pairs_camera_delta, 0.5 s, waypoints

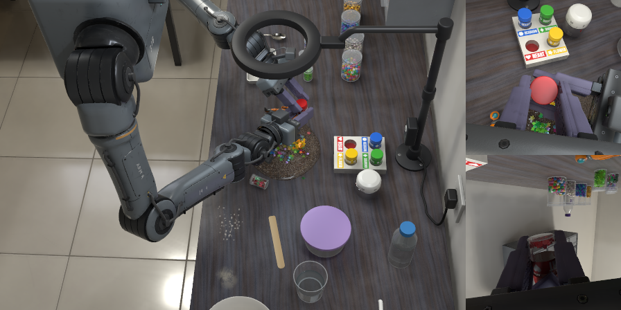R 186 -116 1760, 67 -49 56, -74 -39 56, 28. L 173 -136 1736, 66 67 33, -50 73 -47, 31. Base. Camera 1498, -8 -58 -81

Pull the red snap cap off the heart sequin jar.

R: position x=+0 y=+1 z=+1 grip=-28 | L: position x=-3 y=-8 z=-10 rotation rx=-0.1 ry=+0.1 rz=+0.0 grip=-31
